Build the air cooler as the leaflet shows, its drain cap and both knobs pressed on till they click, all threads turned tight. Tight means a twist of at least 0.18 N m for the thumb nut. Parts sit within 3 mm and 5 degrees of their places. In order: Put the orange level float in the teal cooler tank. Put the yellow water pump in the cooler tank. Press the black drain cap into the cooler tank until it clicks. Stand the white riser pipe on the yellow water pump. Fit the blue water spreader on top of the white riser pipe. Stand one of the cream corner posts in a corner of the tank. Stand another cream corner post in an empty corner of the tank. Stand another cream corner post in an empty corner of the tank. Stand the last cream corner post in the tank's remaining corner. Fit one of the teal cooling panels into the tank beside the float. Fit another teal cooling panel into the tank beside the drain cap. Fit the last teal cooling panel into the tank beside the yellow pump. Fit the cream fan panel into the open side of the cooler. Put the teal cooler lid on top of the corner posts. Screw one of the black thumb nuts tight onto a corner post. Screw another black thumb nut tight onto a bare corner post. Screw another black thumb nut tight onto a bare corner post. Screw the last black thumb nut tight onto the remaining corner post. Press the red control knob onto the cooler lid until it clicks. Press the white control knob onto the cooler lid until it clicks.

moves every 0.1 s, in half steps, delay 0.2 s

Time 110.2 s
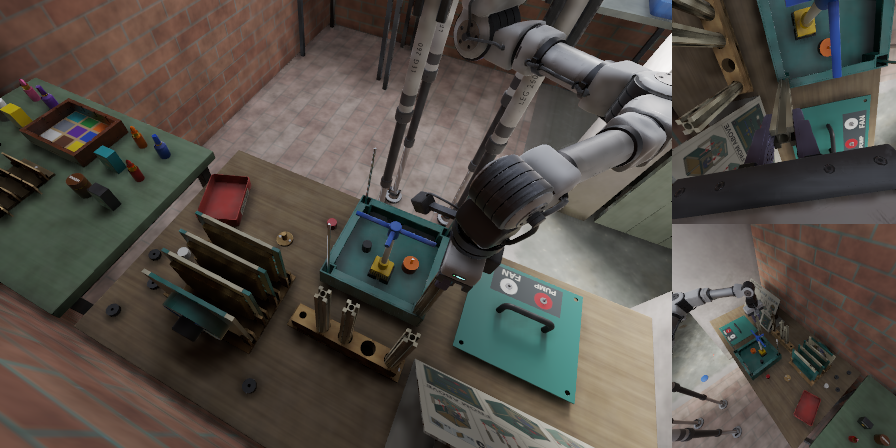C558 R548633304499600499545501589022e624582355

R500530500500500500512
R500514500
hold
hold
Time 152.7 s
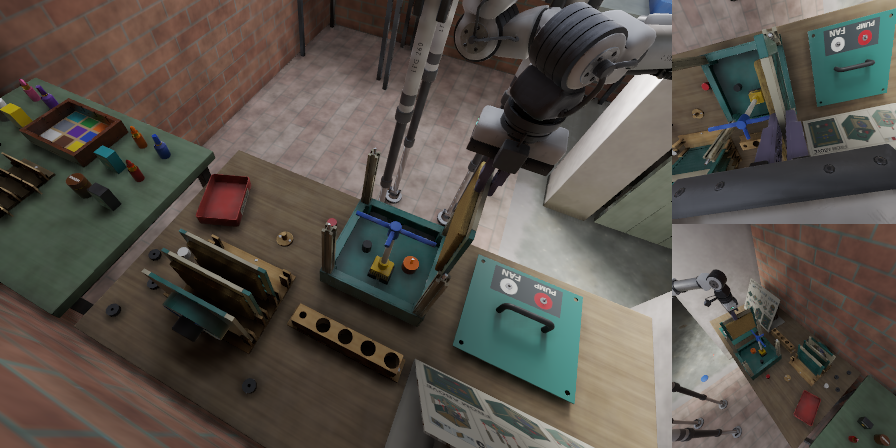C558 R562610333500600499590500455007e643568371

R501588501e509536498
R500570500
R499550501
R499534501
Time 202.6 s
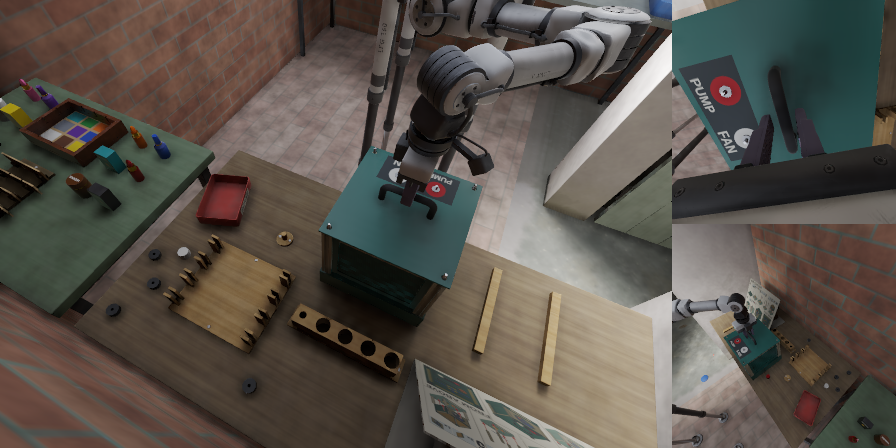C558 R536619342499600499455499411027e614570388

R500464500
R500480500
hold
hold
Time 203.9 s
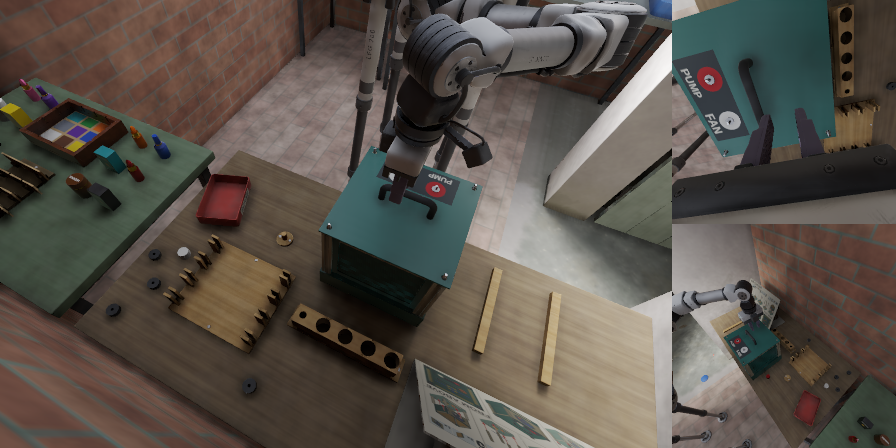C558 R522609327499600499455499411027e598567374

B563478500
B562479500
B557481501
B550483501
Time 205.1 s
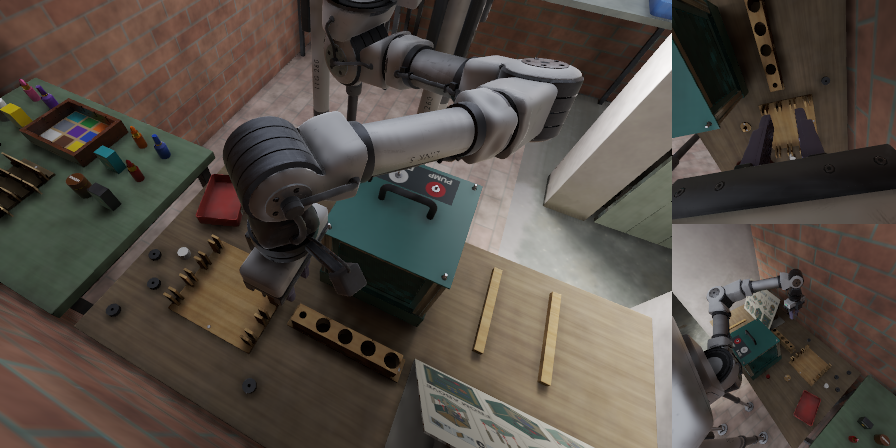C558 R488609293499600499455499410027e564567340

R485490487500498500500
R477512481500496500500
R463548469500494500500
R454574461499492499500
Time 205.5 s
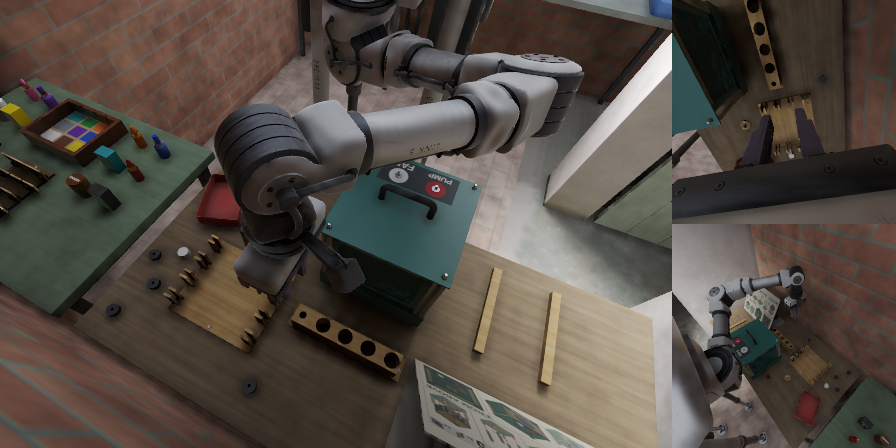C558 R485607291499600499456499410027e561566337

R447586457500490500500
R445590455500490500500
R445594455500490500500
R448598455499490501500
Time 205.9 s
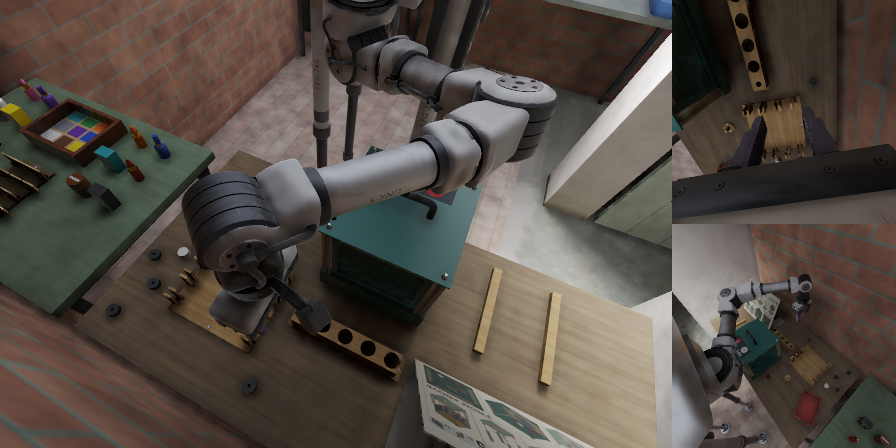C558 R475622282500600500462500408044e551573330

R454602461499492501500
R462606467497494500500e454560477
R467610473497494500500
R475614479
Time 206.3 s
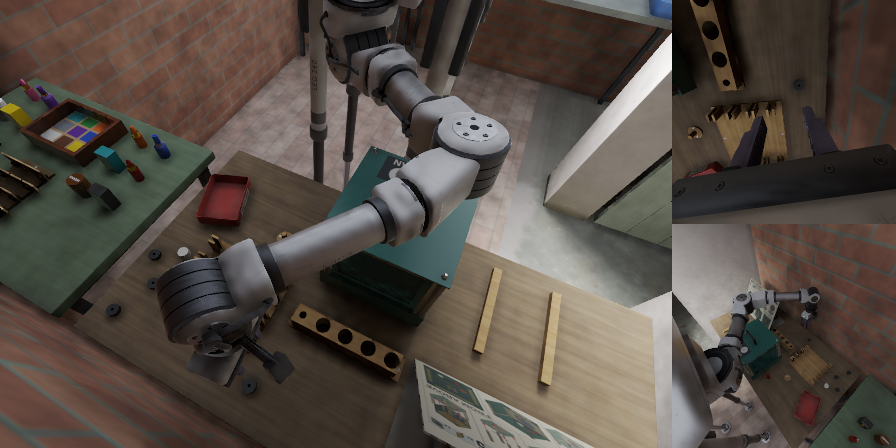C558 R465643274500600500468500405044e540584324

R484612485500498500500
R489604491500498500500
R494582497
R497556500499500501500
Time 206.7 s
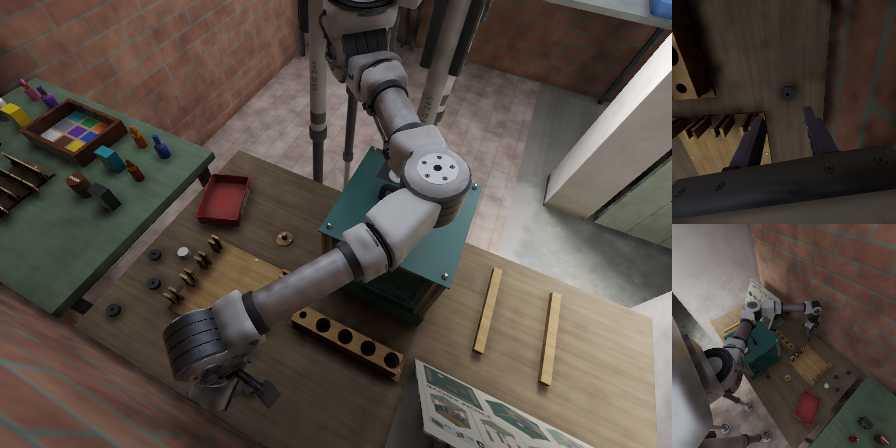C558 R461666269500600499470500405044e533596322

R500528500
hold
hold
hold
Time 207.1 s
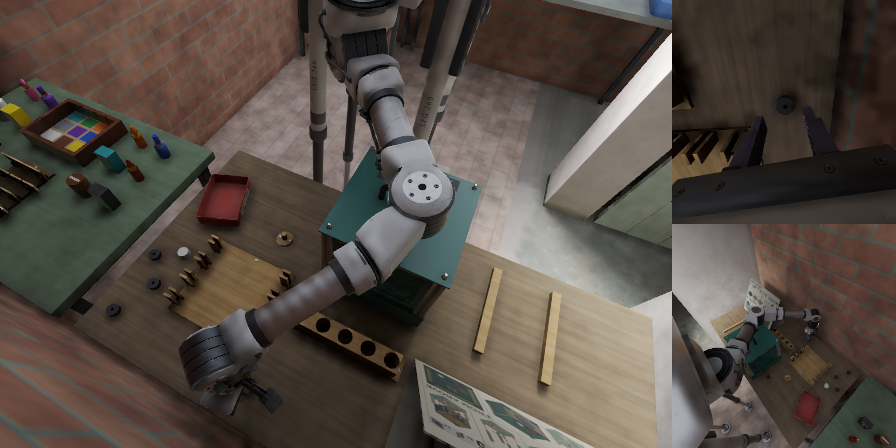C558 R460676269500600499470499405044e533600322

hold
R501510499
R500524500
R499538499
R499544499
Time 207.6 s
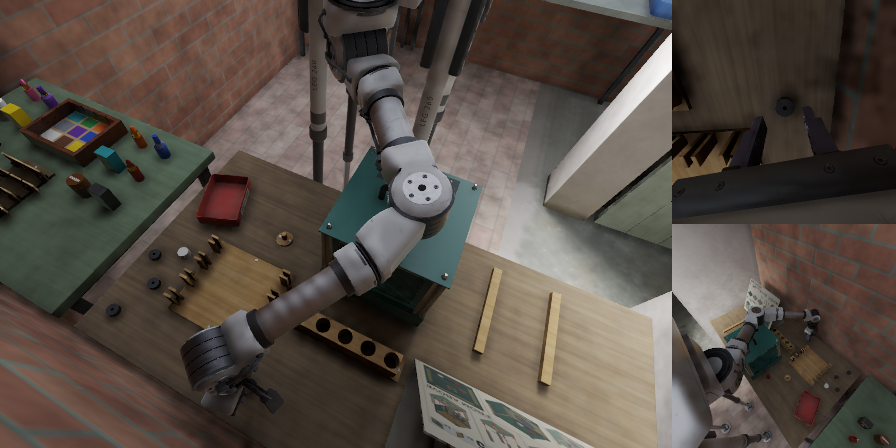C558 R460678269500600499470499405044e532601322

R500540500
R500530500
R500518500
R500508500500500500475
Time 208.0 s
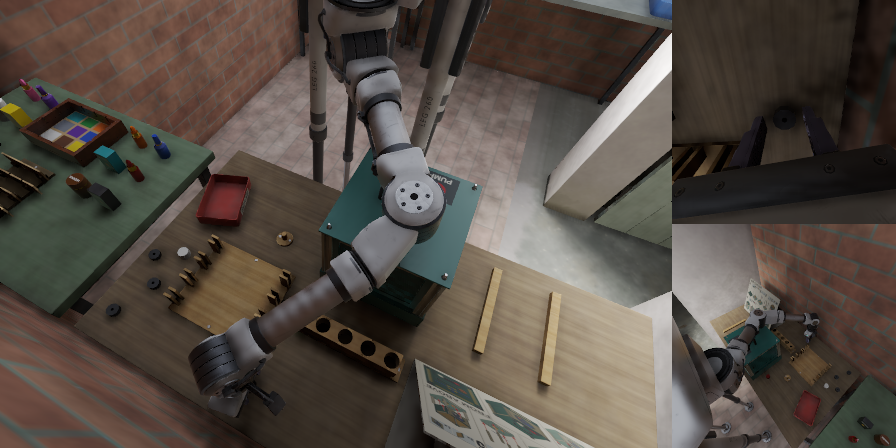C558 R460686269500600499470499404044e531605322

R500502500
hold
hold
hold
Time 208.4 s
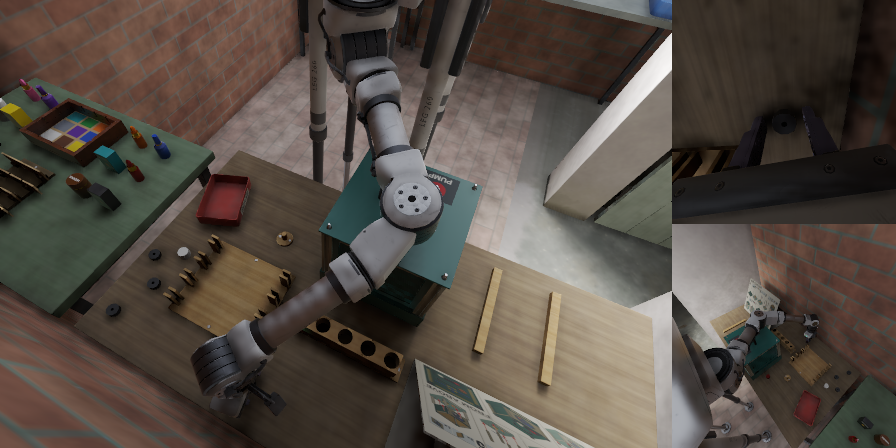C558 R460687269500600499470499405030e531606322

hold
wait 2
R500478500500500500490
R500454500
R503426500
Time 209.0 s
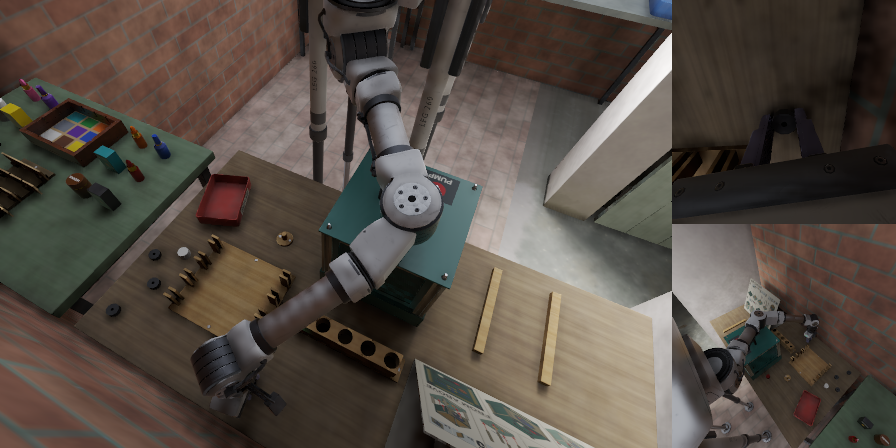C558 R460686269500600499470499405027e531605322

R507408502500498500500
R524400508500492500500
R543404517500486500500
R568420527501480501500
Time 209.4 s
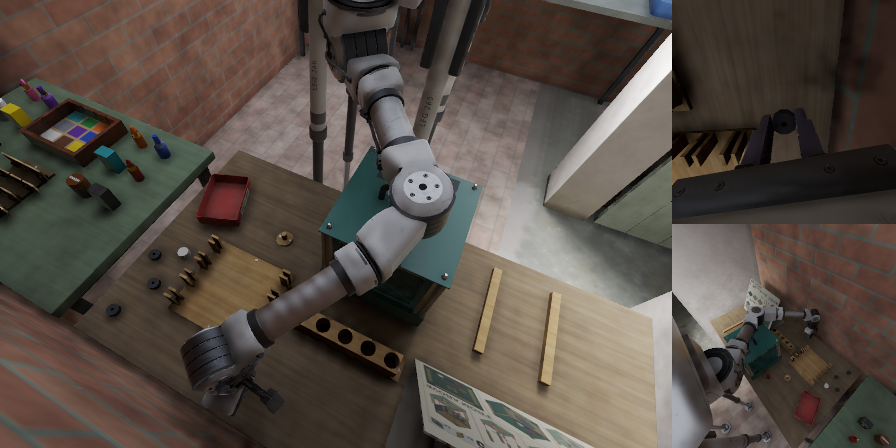C558 R461671269500600498471498404027e536595322

R585434533501476501500e586468532
R593444537501472499500e593474542
R593444537501472499500e584468545
R593444537503472500500e581466550
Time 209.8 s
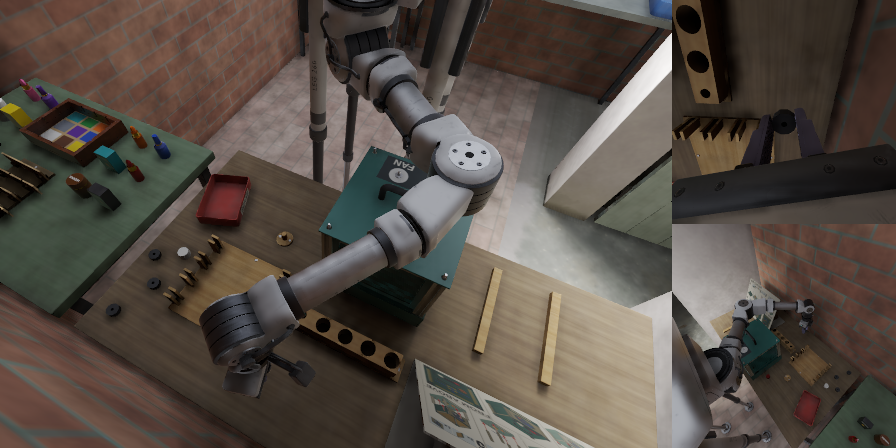C558 R476655275499600498486498401027e553588329

R593446537501472501500e578466556
R595446535500470500500e574468560
R596446537501470499500e569468564
R593444537503472500500e564470566
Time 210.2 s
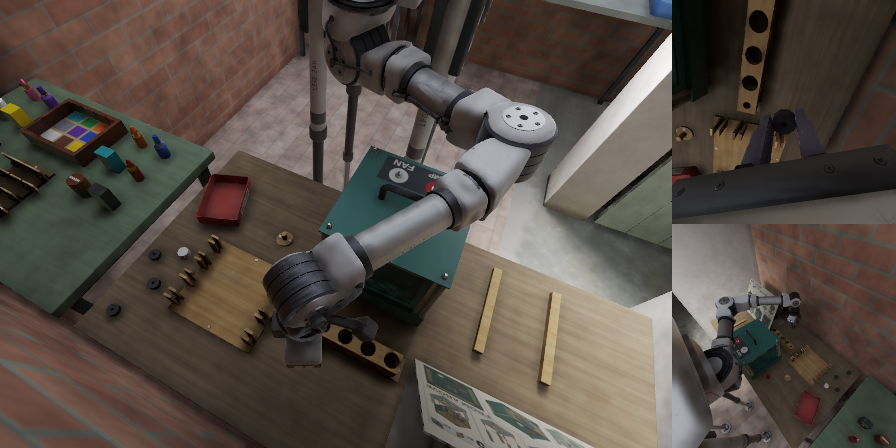C558 R495643283499600498507498400027e570580341

R593446537500472500500e559470571
R593446537500472500500e558474575
R593444537501472499500
R593444537503472500500
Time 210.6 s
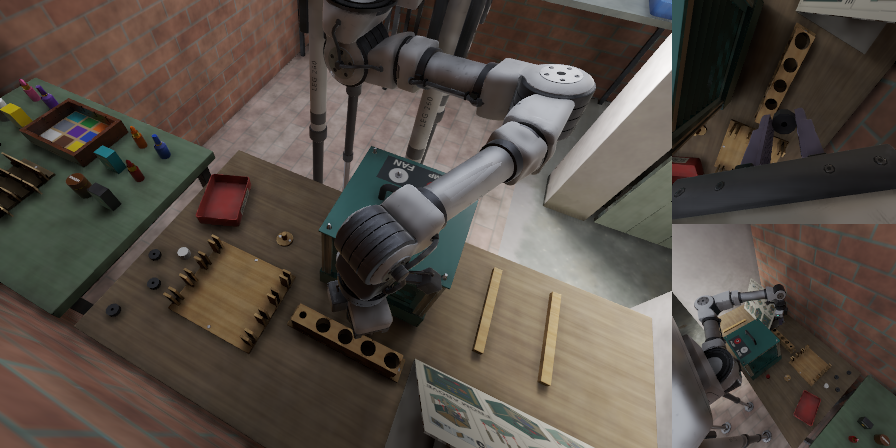C558 R517630292500600498530498405027e583574356

R593446537500472500500
R592448535500474500500
R585452533501476499500
R568468527501478499500
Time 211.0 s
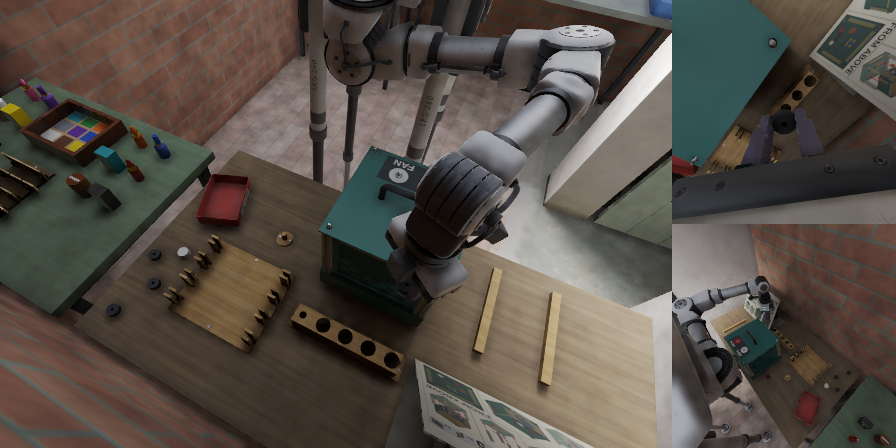C558 R535620299500600498546498411027e592569373

R550488519500484500500
R529512511500492500500
R514528503500496500500
R504524502
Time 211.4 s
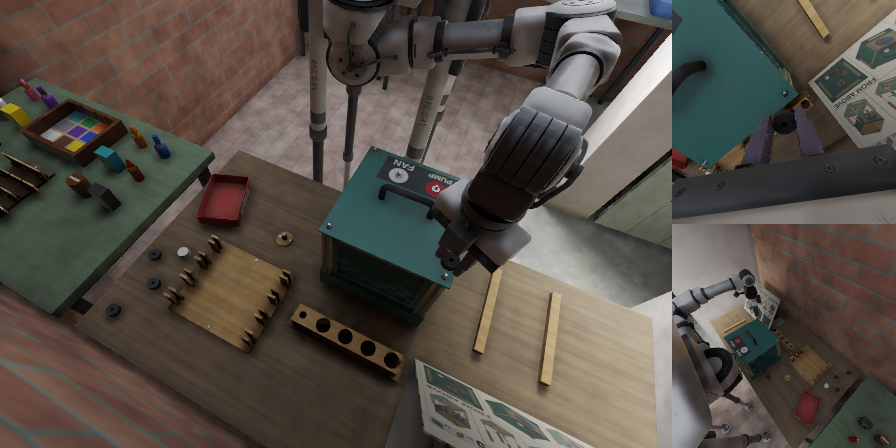C558 R548615304500600498558499419027e595567383

hold
R500500500
hold
hold
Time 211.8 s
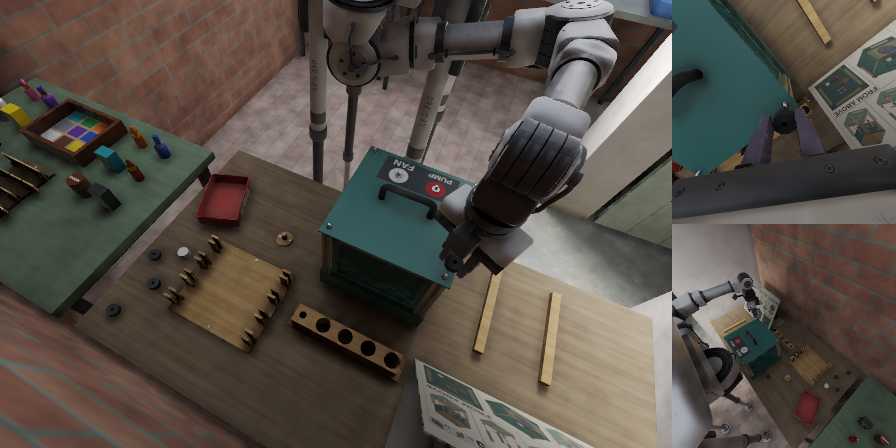C558 R549619305500600499559499419027e595568383

hold
R500516500
R501532499
R501538499e504526496
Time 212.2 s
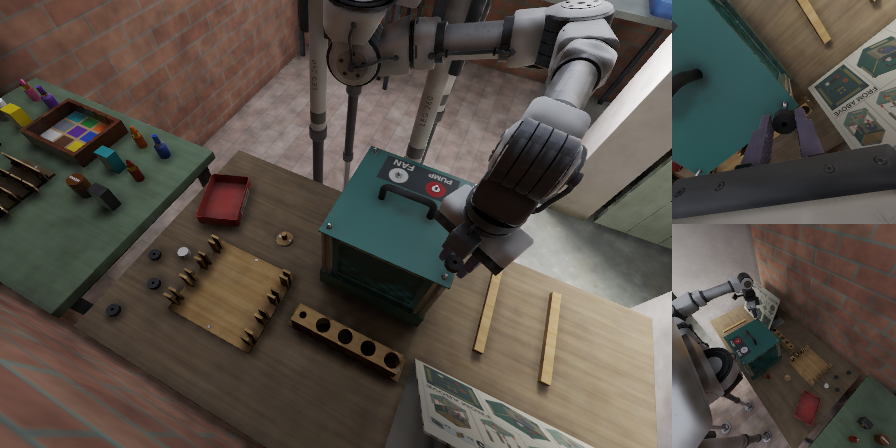C558 R549620305500600499559499419027e595569383

R499534499
R500528500
R500520500500508500500
R500512500500548500500
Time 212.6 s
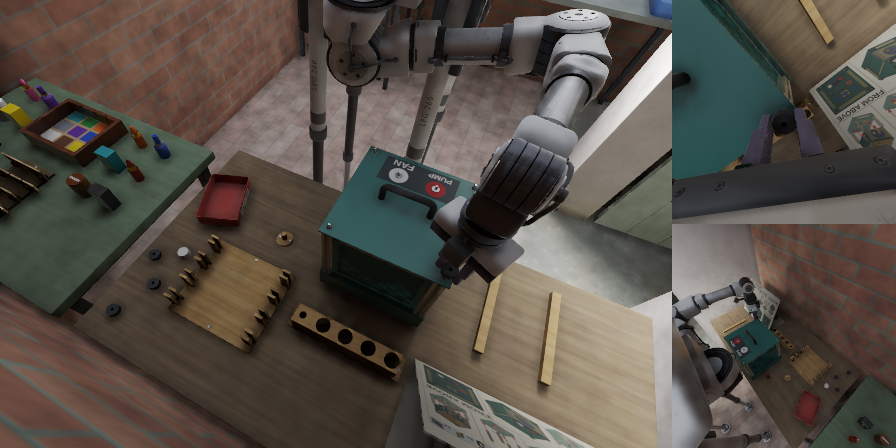C558 R549626304500600499559499419027e596573383

R500504500500594500500
R501502499500618500500
R500502500500624500500
R500502500500624500500
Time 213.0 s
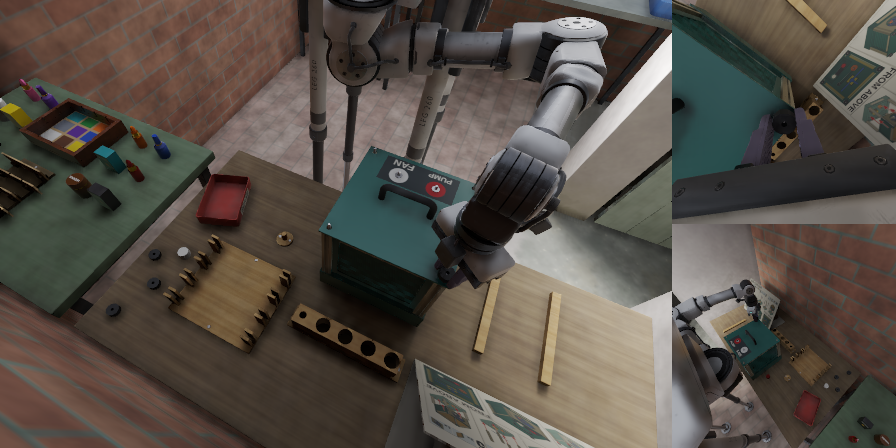C558 R549628304500600499519499402027e597577382

R500502500500624500500e502530493
R500502500500624500500
R500502500500624500500
R500502500500624500500
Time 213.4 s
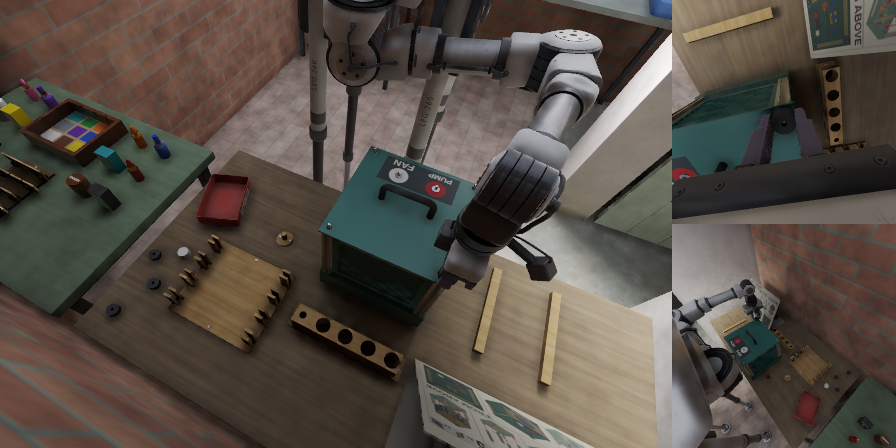C558 R549628304500600499436499423027e597582381

R500502500500624500500
R501502501499624501500e500494503
R501502501499624501500e500484506
R501502501500624500500
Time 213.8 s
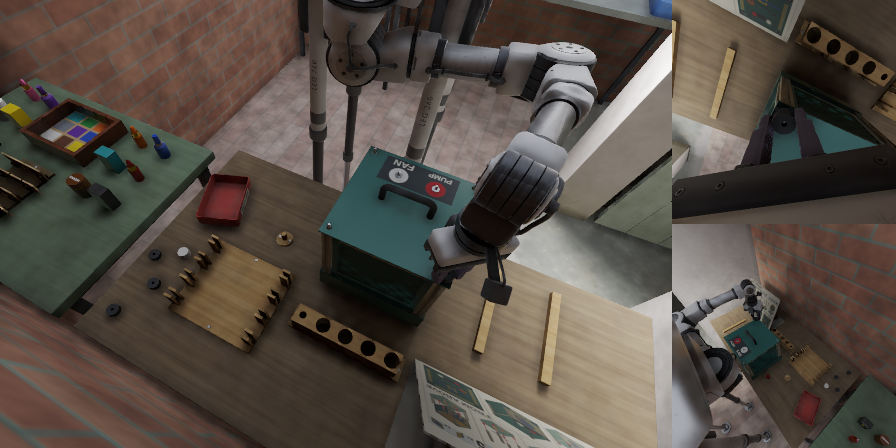C558 R549628304500600500400500501027e597583380

R501502501500624500500
R501502501500624500500
R501502501500624500500e503508503
R501502501500624500500e502486509
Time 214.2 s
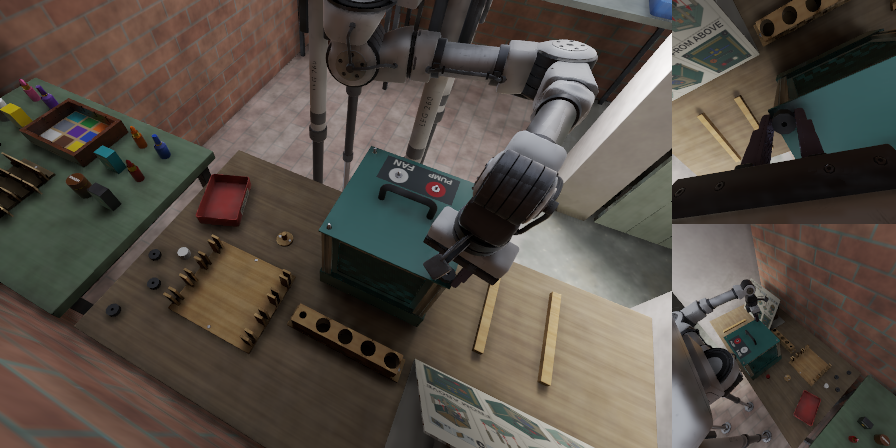C558 R548628304500600499437501578027e597584380

R501502501500624500500
R501504501499624501500
R503504500499624501500
R503504500500624500500
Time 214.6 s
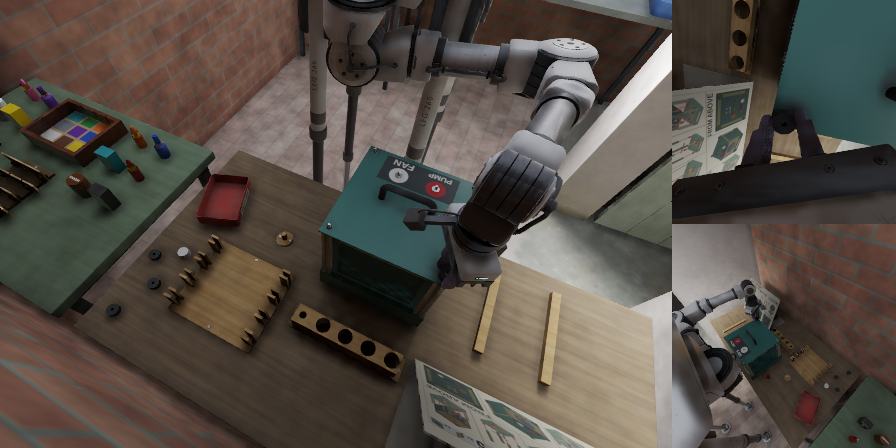C558 R548628304500600499520501598027e597583380

R503504500500624500500e502484509
R503504500499624501500
R503504500499624501500
R503504500500624500500
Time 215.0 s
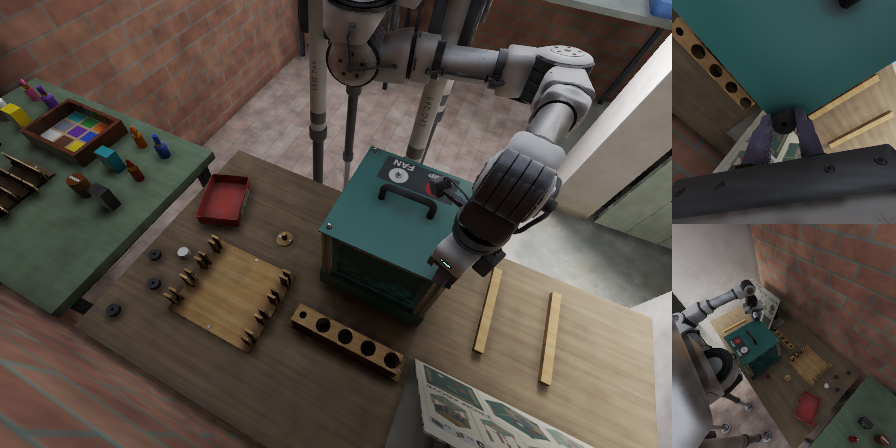C558 R548628305500600499589500546027e597583381

R503504500499616501500
R501504499499574501500
R501502499500530500500
hold
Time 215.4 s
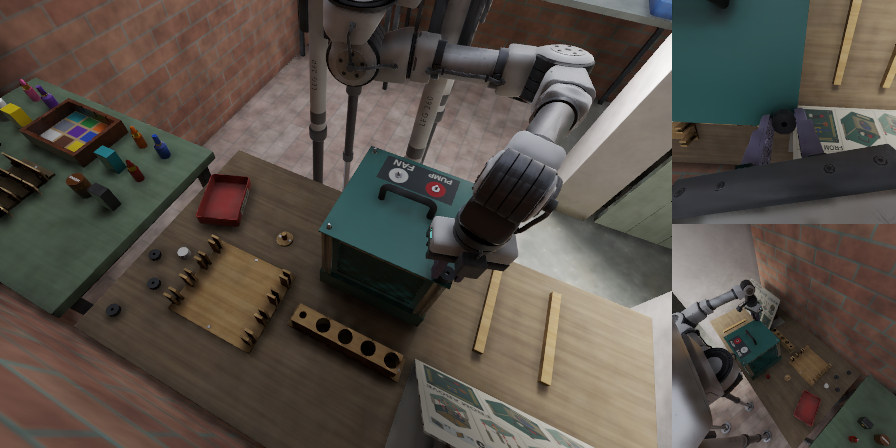C558 R549628305500600499594500466027e597586380

hold
R501502499500500500511
hold
hold
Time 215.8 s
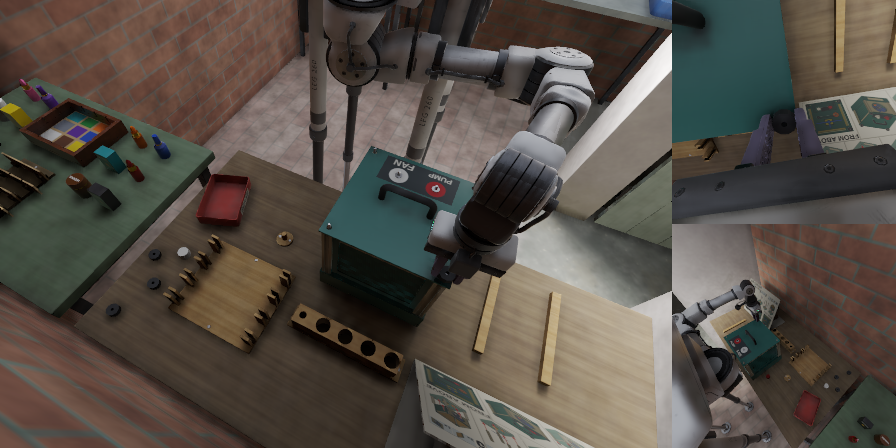C558 R549628305500600499592500460027e597586380

R500502500
R500500500500492500500
R500500500500452500500
R500500500500406500500
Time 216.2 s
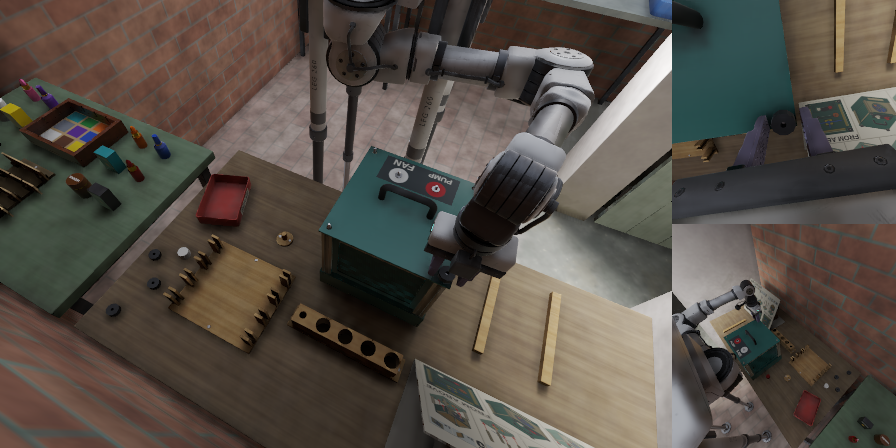C558 R549629304500600499593500462038e597586380

R500500500500382500500
R500500500500378500500
R500500500501378501500
R500500500501378501500
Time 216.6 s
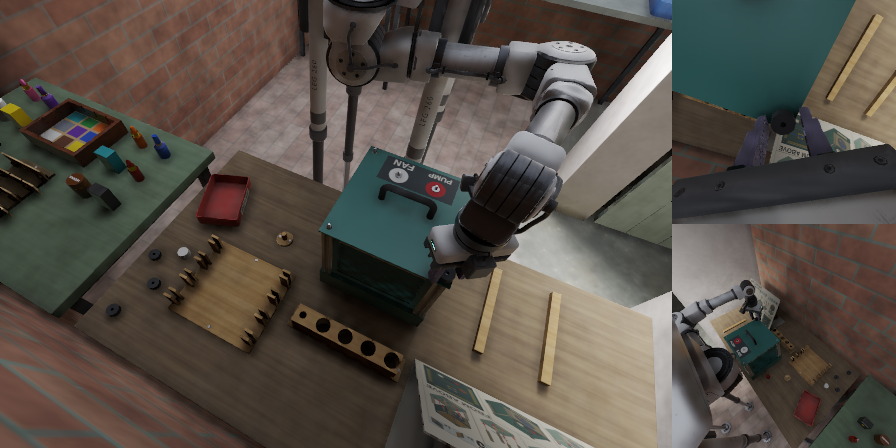C558 R549629304500600499589500546038e597583381

R499500499500376500500
R500500500500376500500
R500500500500378500500
R500500500500378500500
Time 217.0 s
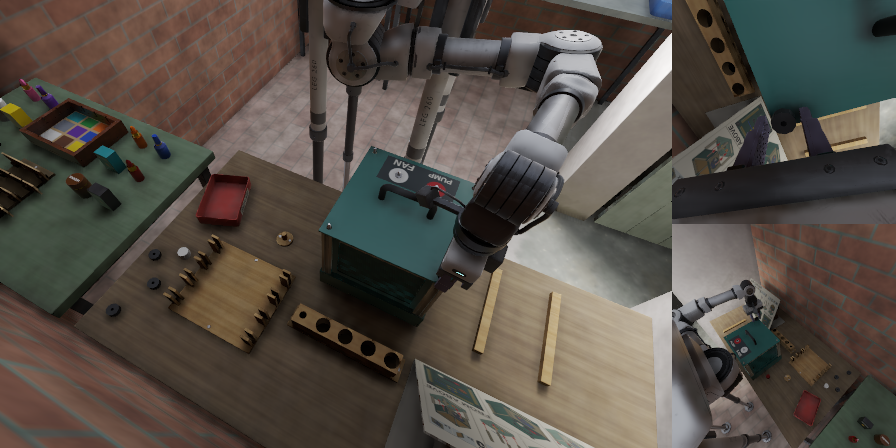C558 R549629304500600499531501595038e597578381

R500500500500378500500
R500500500500378500500
R500500500500378500500
R500500500500376500500
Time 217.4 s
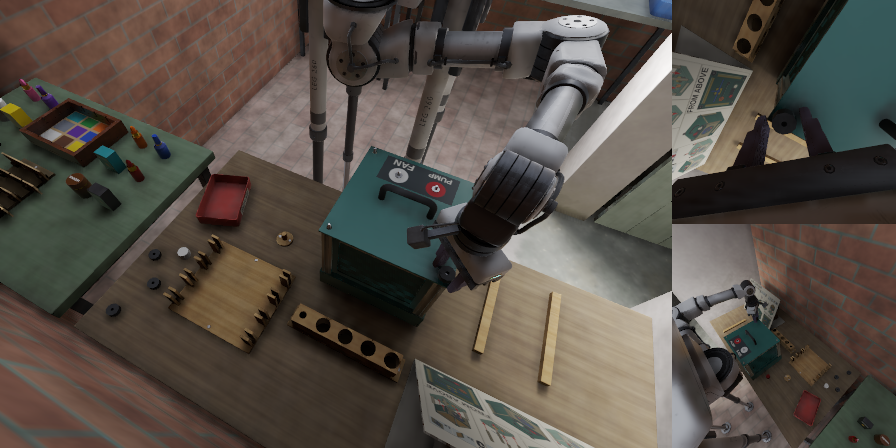C558 R549629304500600499447501585038e596573382

R501500501500376500500
R500500500500378500500
R500500500500378500500
R500500500500378500500
